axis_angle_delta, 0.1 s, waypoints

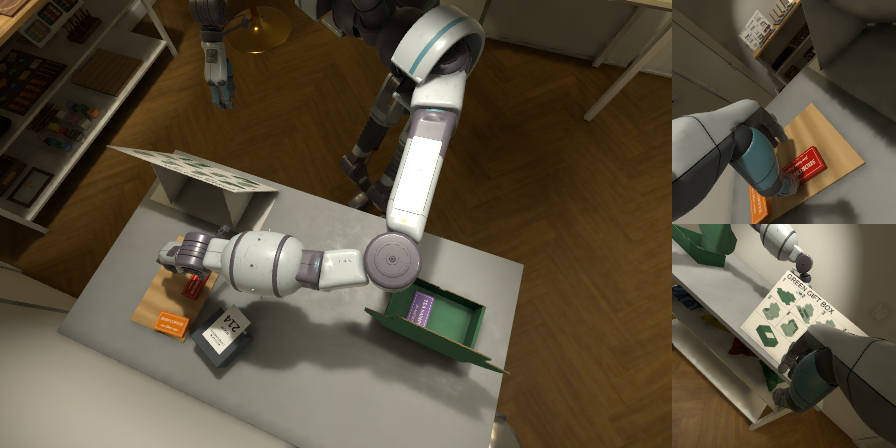R 446 -299 1027, 6 7 -100, 70 71 9, 28, tips 22 34 153, 30 82 155, 6 82 155. L 859 86 938, 21 9 -97, -48 88 -2, 62, tips 21 -17 153, 30 -99 155, 6 -100 154. Base. Camera 642 578 1893, -20 -32 -93, -78 62 -5

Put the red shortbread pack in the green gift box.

right position: 0.1 0.0 0.0; rotation: -0.78 0.61 -0.12 0.3; gripper: 2.9; thumb: 0.0 0.0 0.0; middle: 0.0 0.0 0.0
left position: 0.0 0.0 -2.1; rotation: -0.50 0.87 0.00 6.1; gripper: 6.2; thumb: 0.0 0.0 0.0; index: 0.0 0.0 0.0; middle: 0.0 0.0 0.0
base: 0.0 0.0 0.0
